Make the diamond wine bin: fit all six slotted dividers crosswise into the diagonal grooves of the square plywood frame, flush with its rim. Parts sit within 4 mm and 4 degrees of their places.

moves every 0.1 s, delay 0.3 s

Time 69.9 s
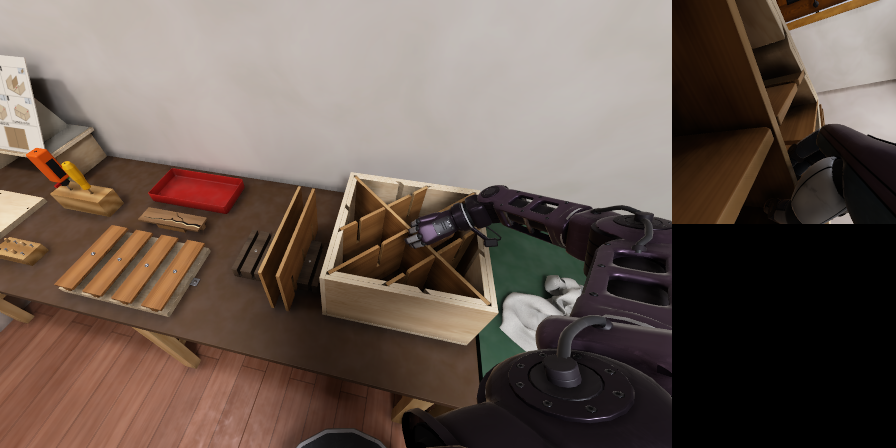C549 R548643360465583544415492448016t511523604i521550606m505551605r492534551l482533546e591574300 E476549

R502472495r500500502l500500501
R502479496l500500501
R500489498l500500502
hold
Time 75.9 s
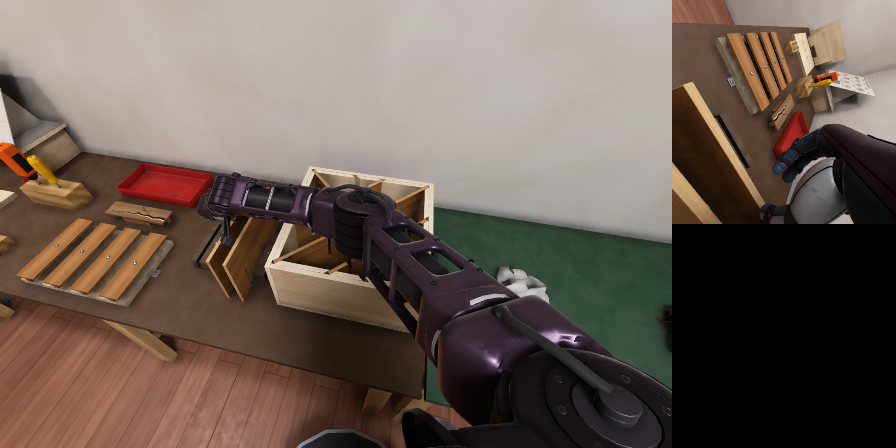C549 R431632368510588547402500521028t513519604i520559606m505560605r492533555l482532550e510581318 E476549

R501522505t500504500i500494499m500495500
R501522504501500500500t500504500i500494499m500495500
R501521503i500495500m500495500
R501517502502500500500t500503500m500495500
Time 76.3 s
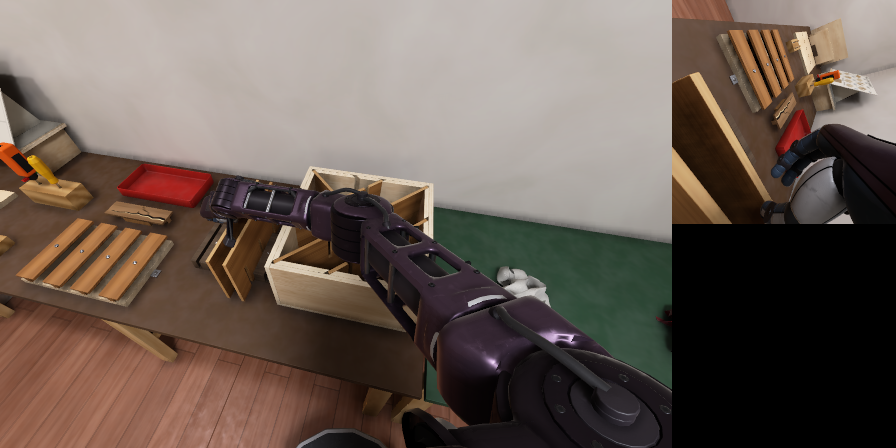C549 R432636369510588547402500521020t513522604i520554606m505555605r492533555l482532550e509582317 E476549

R500510501t500503500i500496500m500495500
R500505499502500500500t500504500i500495500m500495500
R500501499502500500500t500504500i500495500m500495500
R500501499502500499500t500504500i500495500m500495500
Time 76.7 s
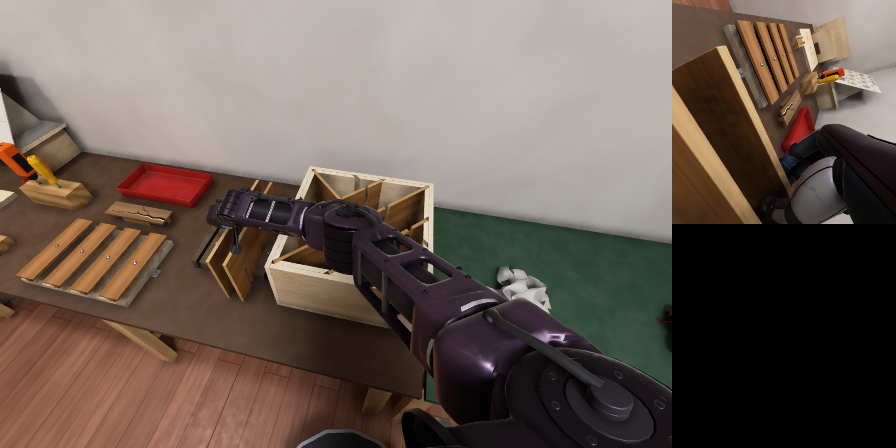C549 R432642370510587548402500521012t513525604i520549605m505550605r492533555l482532550e506585315 E476549

R499501500502500499500t500506498i499496498m500497498
R499501500t502521492i497490496m499492495r500501498l500501499
R500501500501500500500t504533483i496485492m499486491r500500497l501500498
Rt505535480i496483491m498484490
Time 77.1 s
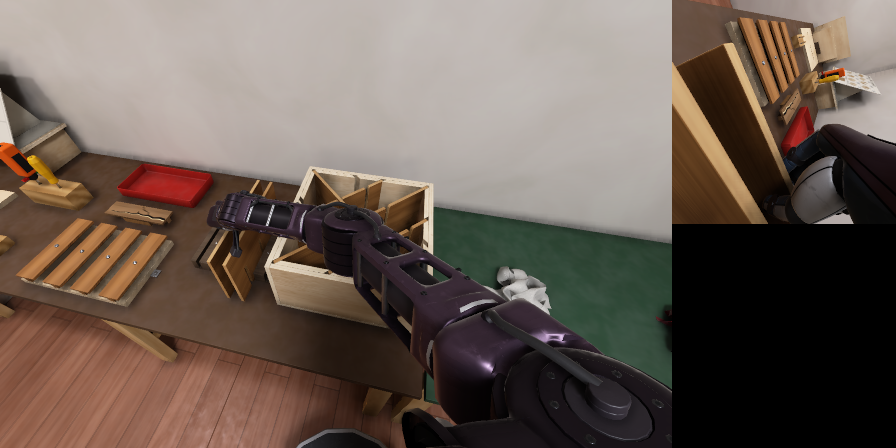C549 R432643370511586550402500521006t513527605i521545606m505545606r492533555l482532550e506586314 E476549

Rt505535481i496481490m499483490r500500498l501500498
Rr500500498l501500498
Rt505534481r500500498
Rr500500498l500500498
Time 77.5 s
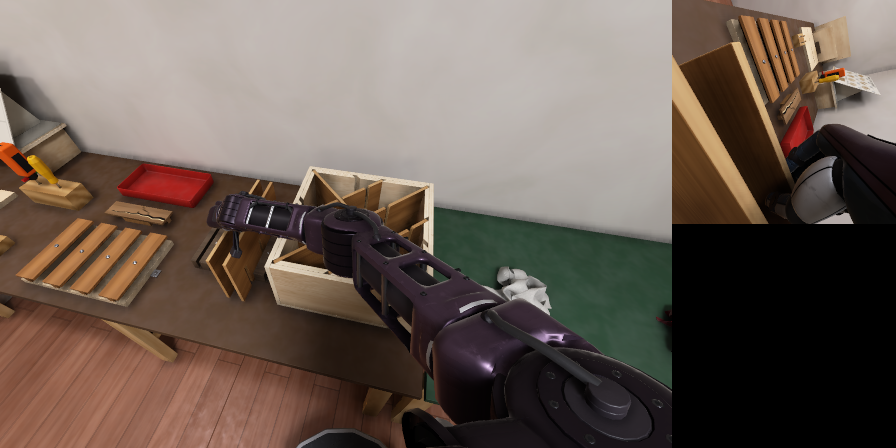C549 R432644371511585551402500521003t512530604i518545605m505545605r492533552l483533548e506586314 E476549

hold
R500500498r500500498l500500498
hold
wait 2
Rr499501499l501499501
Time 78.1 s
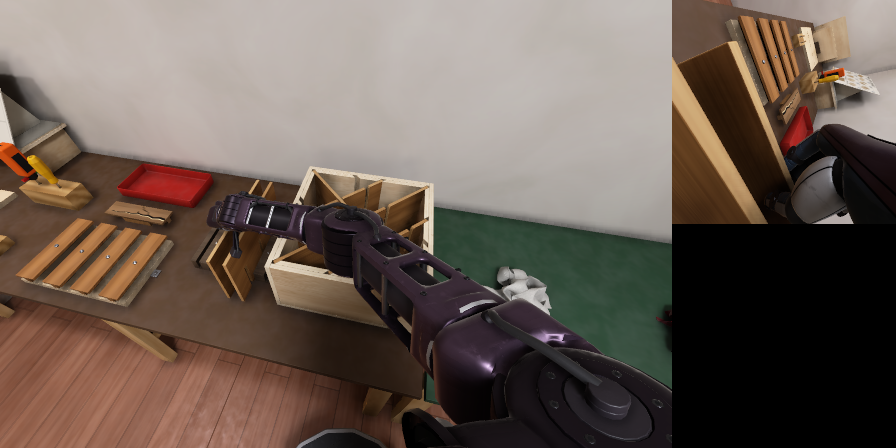C549 R432643370511585551402500521003t513529604i520545605m505545605r492533549l482533545e506586314 E476549

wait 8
R499489499501500500500e504492506
R499476499
R500462499502501500500
R501454499502501500500
R500448499503501499500
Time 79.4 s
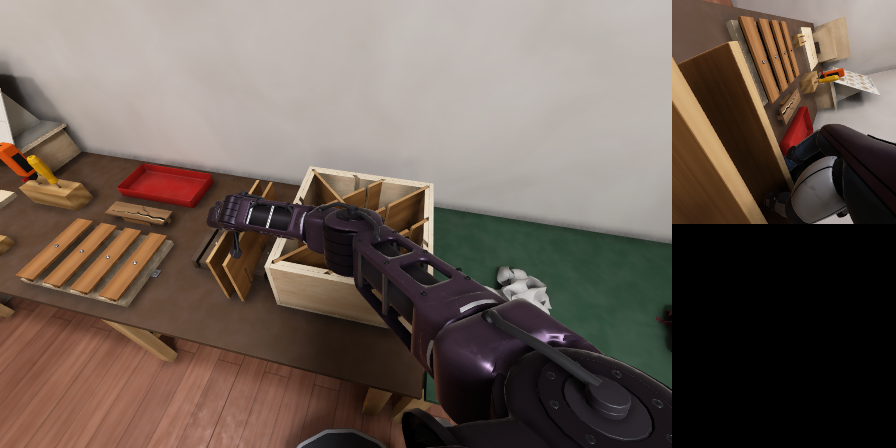C549 R432642370511585551402500521003t513529604i520545605m505545605r492534548l483532545e507585315 E476549

R499443498503501499500
R499442498503501500500
R500441499503501500500e506470509
R502442499503500500500e505467509
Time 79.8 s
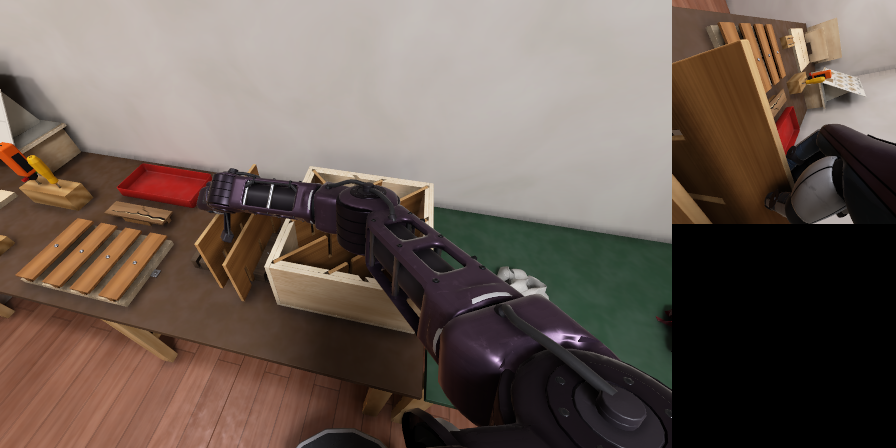C549 R432625370511584554402499522003t513529604i520545605m506545605r492534548l483532545e512578320 E476549

R505444497503499499500
R520453493502494499500
R536464490502489500500
R550481488501484500500
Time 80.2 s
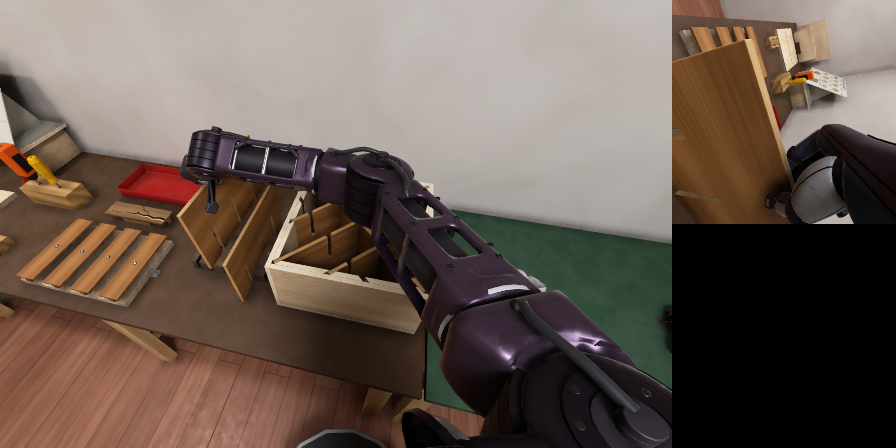C549 R432603370512581557403498523003t513529604i520545605m506545605r492534548l483532545e514567323 E476549

R557494486500481500500
R559504485500480500500
R559506485500480500500
R559506485499480500500
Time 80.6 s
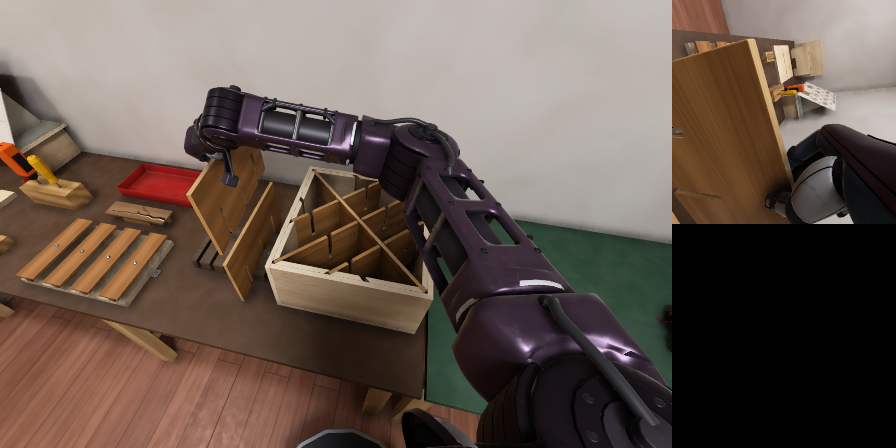C549 R444587367504579561401498510003t513529604i520545605m506545605r492534548l483532545e530560327 E476549

R558506485499480499500
R558506485500480500500
R556506486500481500500
R551506488500483500500
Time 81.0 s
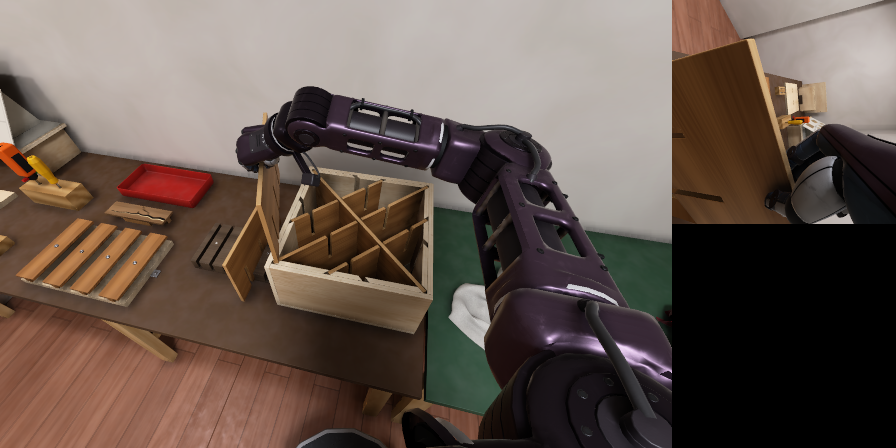C549 R466589362488579560401498483003t513529604i520545605m506545605r492534548l483532545e557561324 E476549

R542505490499485500500
R532504492499488500500
R523503494500492500500
R512503497500496500500
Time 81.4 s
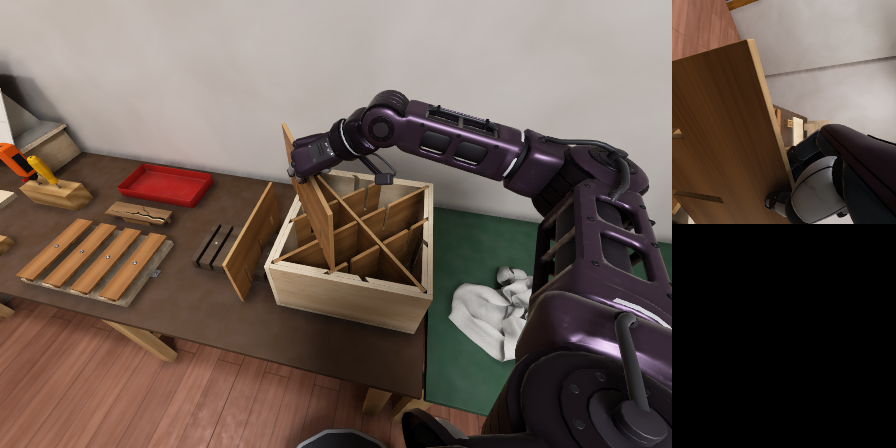C549 R487590357474579555409498459003t513530604i520545605m506545605r492534548l483532545e578561315 E476549

hold
R500501499
hold
hold
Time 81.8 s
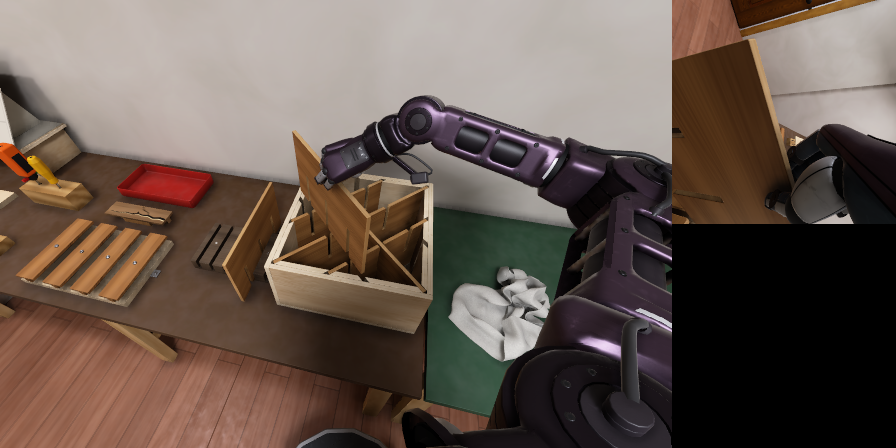C549 R497591355467579551414498448003t513530604i520545605m506545605r492534548l483532545e585561310 E476549

R500507500500498501500
R500513501501496502500e501502499
R500515500502497503500
R500512498
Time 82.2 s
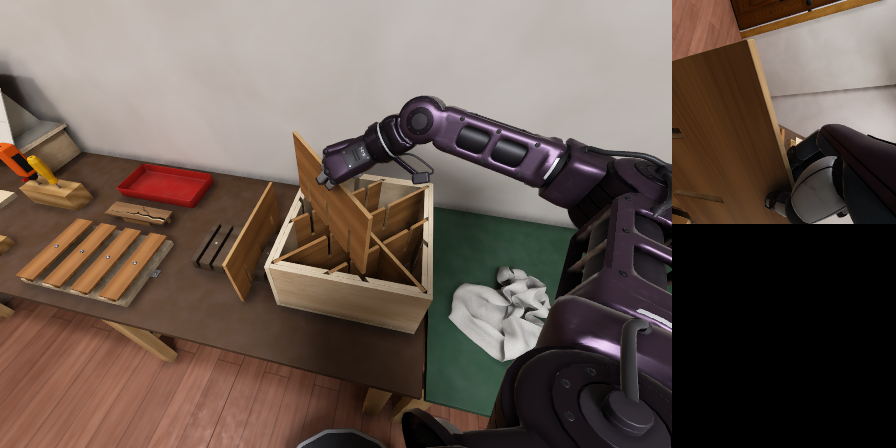C549 R498591355467580551415498448003t513530604i520545605m506545605r492534548l483532545e585561309 E476549

R500511496
R499510496
R500508495499500499500
R502505493498500498500
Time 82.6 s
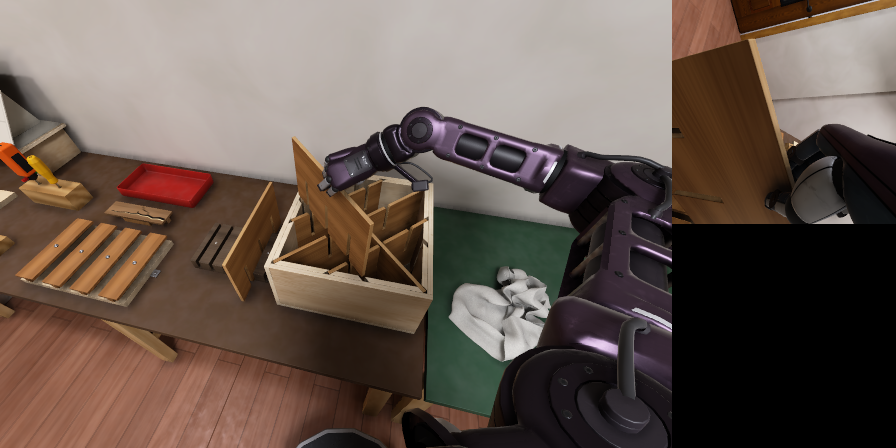C549 R498596355463578551416496445003t513530604i520545605m506545605r492534548l483532545e586562309 E476549

R502504495498500498500
R500504499498500499500
R498506503497500499500
R497506503497500498500
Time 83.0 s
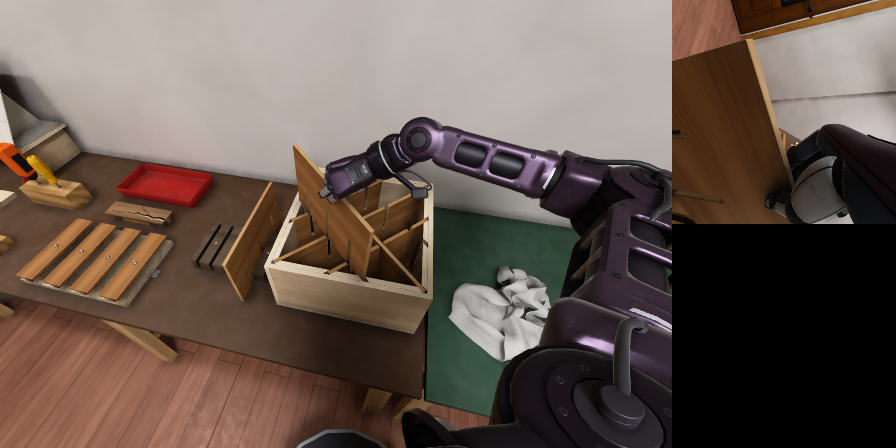C549 R498599353464579550416496445003t513530604i520545605m506545605r492534548l483532545e586563308 E476549

R498504502
hold
hold
R499502499
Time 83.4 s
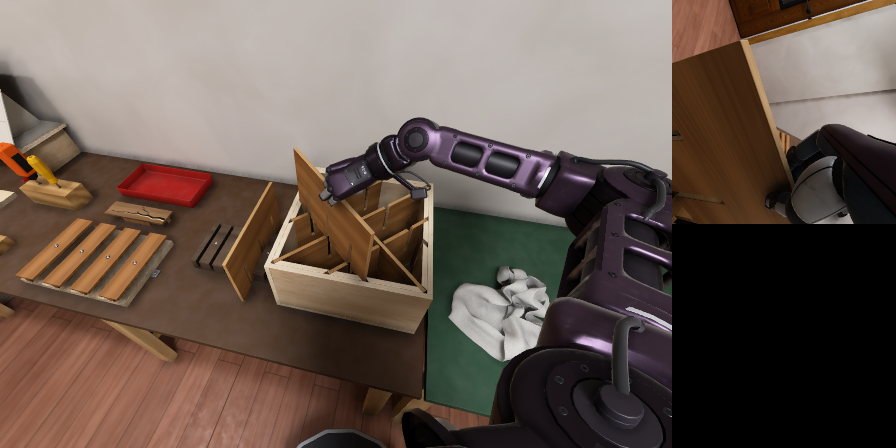C549 R498601354465581547416496445003t513530604i520545605m506545605r492534548l483532545e585563309 E476549

R498510500
R497519501
R498528501
R499533500
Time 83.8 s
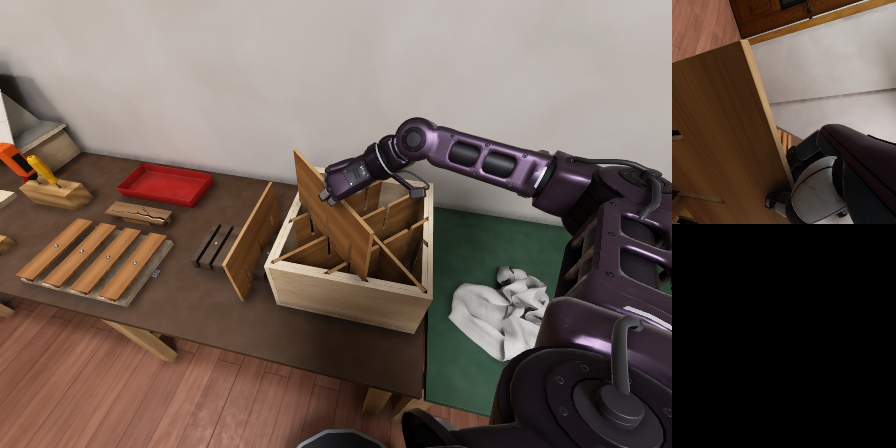C549 R498602354466582547416496446003t513530604i520545605m506545605r492534548l483532545e584564310 E476549

R500536499
R499537499
R499537499
R499537499
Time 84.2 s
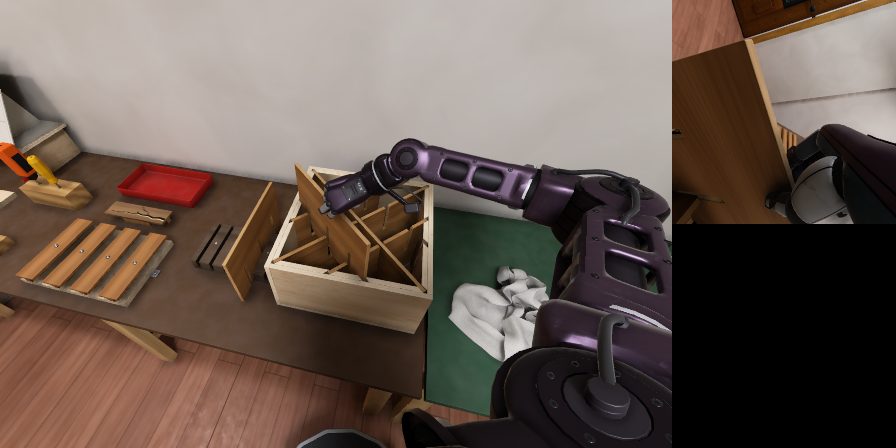C549 R498613355466582546416496446003t513530604i520545605m506545605r492534548l483532545e583568310 E476549

R500536499
R500536499
R500533499
R500528499
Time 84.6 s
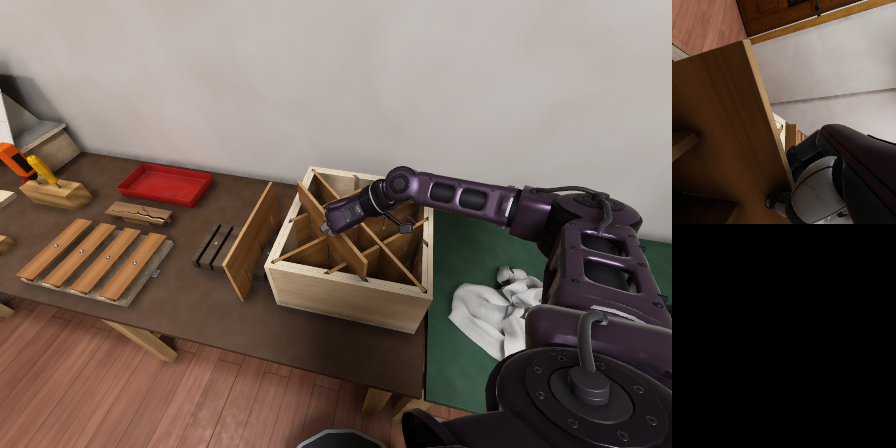C549 R497628355466582546416496446003t513530604i520545605m506545605r492534548l483532545e581574309 E476549

R500520499
R499514499
R499507499
hold
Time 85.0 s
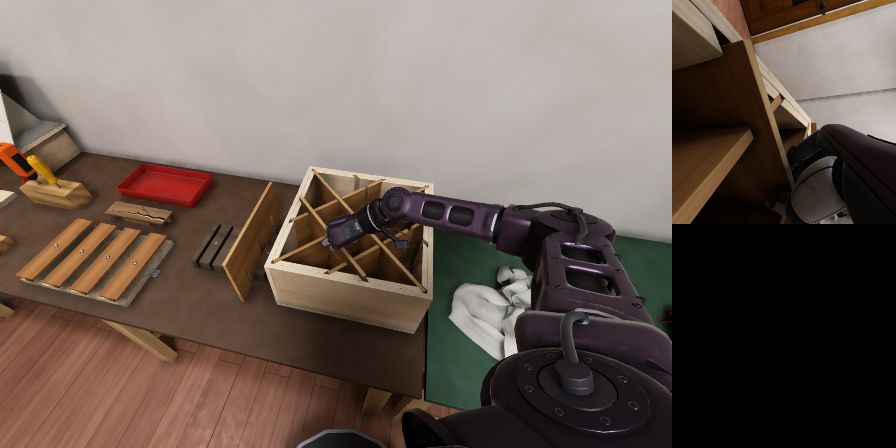C549 R498640355466582546416496445003t513530604i520545605m506545605r492534548l483532545e578581309 E476549

R500501499
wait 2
Rt502519493i497490496m499491496l500500501
R499501499499500499500t501500500i500499500m500499500l500500501
Rt500498500i500502500m500502500l501500500
R499502500498500499500t500496500i500504500m500504500l501500500
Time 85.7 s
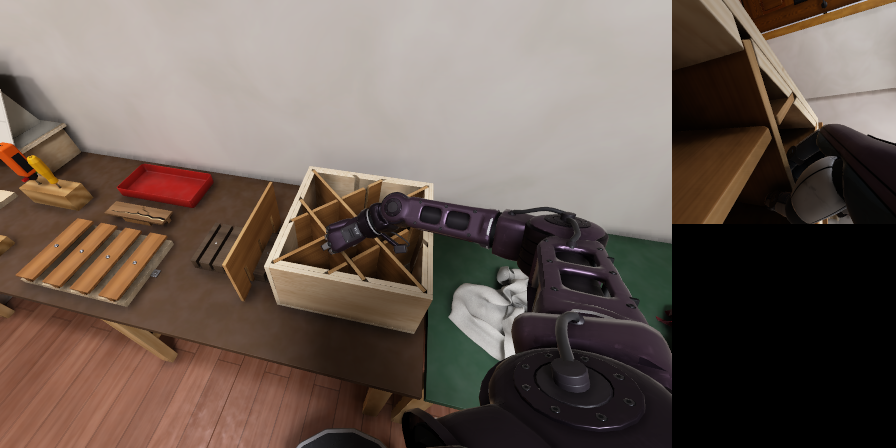C549 R498642355466582547416496446003t513530604i520545605m506545605r492534548l483532545e577583309 E476549

R500501500498500499500t500491499i501513500m500512499r500500502l500500501
R500498500t500488499i500515499m500514499r500500503l500500503
R500487498499500499500t500493500i500510499m500510499r500499503l500500502
R500475496t500498501i499504500m500504500r500500505
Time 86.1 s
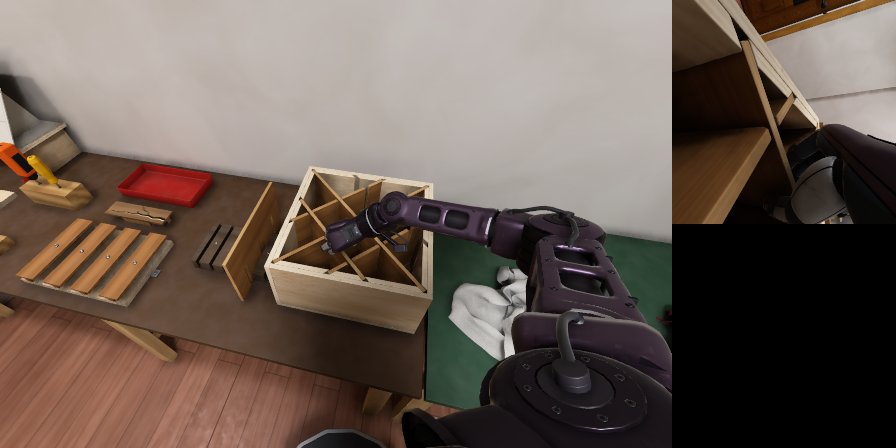C549 R498643355467583545416496446010t512526604i520548606m506548606r491534548l483532545e577583309 E476549

R492466495500504500500l500500501
R481464497500508500500t500502500
R466474503500514499500r500500502
R454487508500518498500t500501500l500500501e472492521
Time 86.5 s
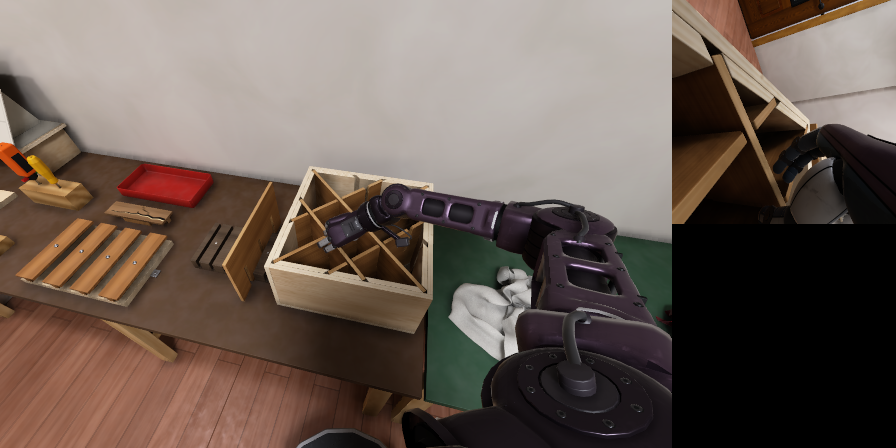C549 R498636354468584544416496446030t512517604i520560605m506560605r492533553l482532547e578580309 E476549

R447497510500520499500
R446499510500520500500
R447500510501520500500l501501501
R446500511501521500500
